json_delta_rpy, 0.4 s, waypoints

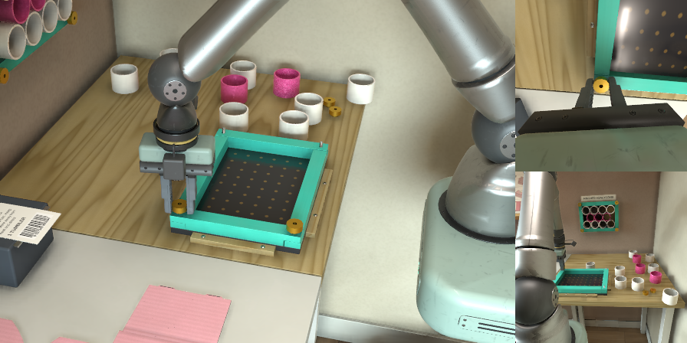R 529 120 51, 0 0 -100, -98 -18 0, 25. Camera 203 1015 747, 18 -81 -55, -97 -23 3

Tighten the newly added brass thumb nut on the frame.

{"arm": {"position": {"x": -0.1, "y": -0.1, "z": 0.2}, "rotation": {"roll": 0.0, "pitch": 0.0, "yaw": -54.7}, "grip": 0.17}}
